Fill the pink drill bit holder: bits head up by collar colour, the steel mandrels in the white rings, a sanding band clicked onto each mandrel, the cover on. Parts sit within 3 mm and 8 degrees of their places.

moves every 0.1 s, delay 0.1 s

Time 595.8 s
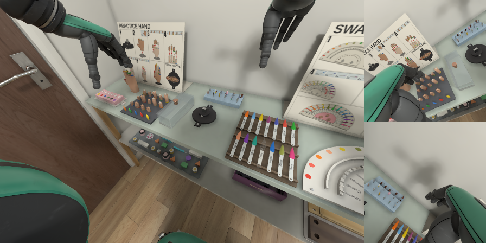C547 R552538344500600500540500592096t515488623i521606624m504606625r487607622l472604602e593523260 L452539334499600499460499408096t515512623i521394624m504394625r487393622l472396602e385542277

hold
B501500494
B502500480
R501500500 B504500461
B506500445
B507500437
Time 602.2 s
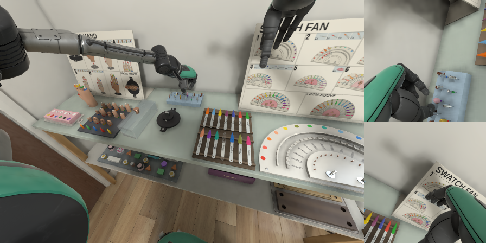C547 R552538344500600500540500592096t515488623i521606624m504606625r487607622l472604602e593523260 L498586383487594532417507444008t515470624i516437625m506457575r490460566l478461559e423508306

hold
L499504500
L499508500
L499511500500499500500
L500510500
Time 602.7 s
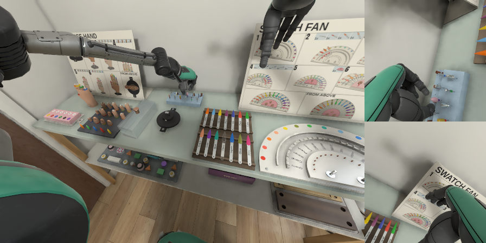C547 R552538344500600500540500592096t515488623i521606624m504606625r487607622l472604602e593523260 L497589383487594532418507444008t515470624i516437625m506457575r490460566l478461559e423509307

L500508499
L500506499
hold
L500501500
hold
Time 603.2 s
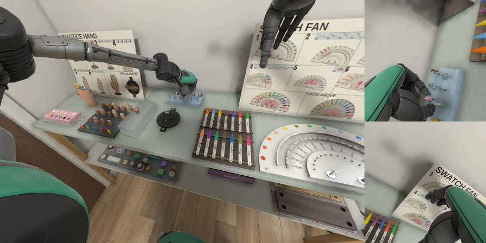C547 R552538344500600500540500592096t515488623i521606624m504606625r487607622l472604602e593523260 L497592383487594532418508443008t515470624i516437625m506457575r490460566l478461559e424510308

Lt500495500i500503500
hold
Lt500495500i500503500
Lt500495500i500504500
Lt500496500
Lt500495500i500504500
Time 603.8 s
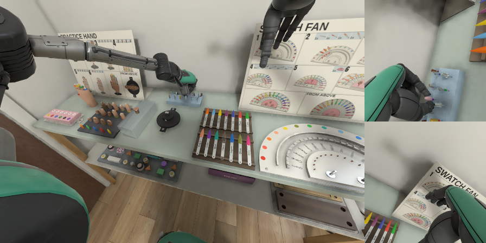C547 R552538344500600500540500592096t515488623i521606624m504606625r487607622l472604602e593523260 L498592383487594532418508444000t515463625i516441625m506457574r490460566l478461559e424510308

Lt500497499i500503499m500500499r500500499
Lm500500497r500500498l501500498
Lr500500497
Lt501497499m500500497r500500497l500500497
Lm500500497
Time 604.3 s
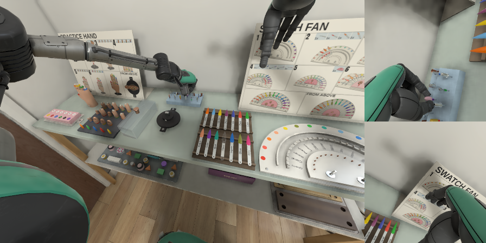C547 R552538344500600500540500592096t515488623i521606624m504606625r487607622l472604602e593523260 L498592383487594532418508444000t515463625i516442625m506456572r490460563l479461557e424510308

hold
hold
L500498500
L500496500
L500493500
L500493499
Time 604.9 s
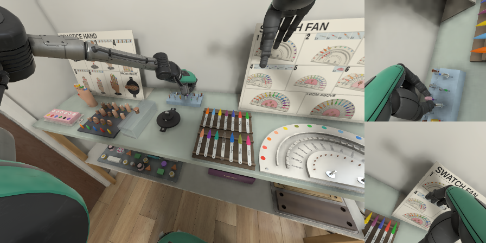C547 R552538344500600500540500592096t515488623i521606624m504606625r487607622l472604602e593523260 L498591383487594532418508443000t515463625i516442625m506456569r490460562l478461556e424510307

L500495499
hold
hold
hold
L500490500
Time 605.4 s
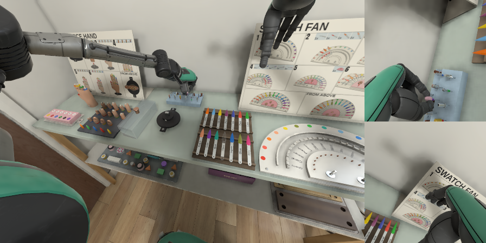C547 R552538344500600500540500592096t515488623i521606624m504606625r487607622l472604602e593523260 L498589383487594532418508443000t515463625i516442625m506456569r490460562l478461556e423509307

L499479500
L496465499500498500500
L490457498500496500500
L477457495500493500500
L462466492500491500500
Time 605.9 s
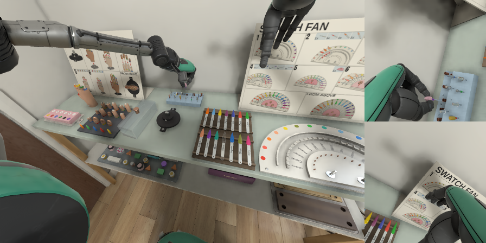C547 R552538344500600500540500592096t515488623i521606624m504606625r487607622l472604602e593523260 L495575382486594532420508441000t515463625i516442625m506456569r490460562l478461556e418504302

L450479491500489500500
L444489490500488500500
L442496490499488500500
L442499489499487501500
L441501489499487501500
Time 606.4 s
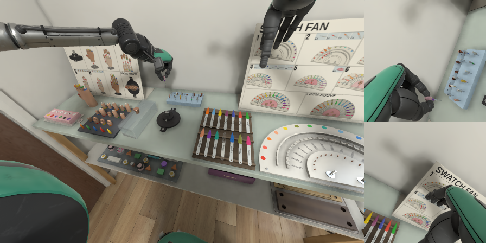C547 R552538344500600500540500592096t515488623i521606624m504606625r487607622l472604602e593523260 L470567377481594529433509427000t515463625i516442625m506456569r490460562l478461556e398510289

L441501489500486501500
L441501489500486501500
L442502489499486501500e479577478
L443502489499486501500
L441503489499485501500
